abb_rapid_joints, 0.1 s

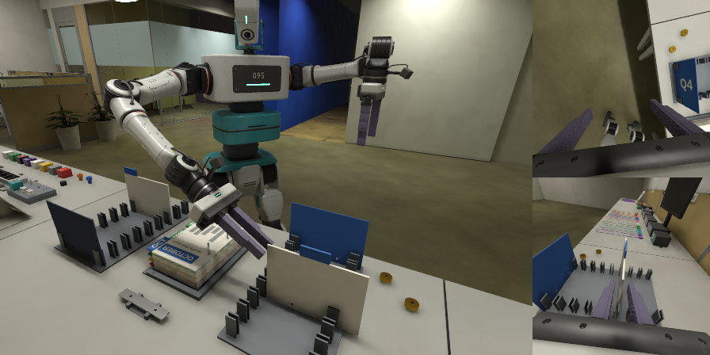R joints 81 52 -112 75 -20 8 -73, 685 -267 140, 72 46 -52, 54 -84 0, 27. L joints 101 36 -88 83 -83 100 -103, 521 200 301, 0 0 -100, 49 -87 0, 128. Torso joints 385. Base. Camera 1130 -511 512, -81 45 -38, 48 87 1
T_ROB_R: MoveAbsJ [81.3,52.1,-111.6,75.4,-19.7,8.2,-73.0], vmax, fine, tool0;
T_ROB_R: g_MoveTo 27.1;
T_ROB_L: MoveAbsJ [100.6,35.9,-87.7,83.3,-82.5,99.5,-102.6], vmax, fine, tool0;
T_ROB_L: g_MoveTo 128.0;
Set_torso [384.5];
Set_base [0.0,0.0,0.0];

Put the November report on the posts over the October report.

T_ROB_R: MoveAbsJ [81.9,51.3,-112.6,74.8,-19.7,8.1,-72.4], vmax, fine, tool0;
T_ROB_L: MoveAbsJ [100.6,35.9,-87.7,83.2,-82.5,99.5,-102.7], vmax, fine, tool0;
Set_base [-0.1,0.1,0.0];
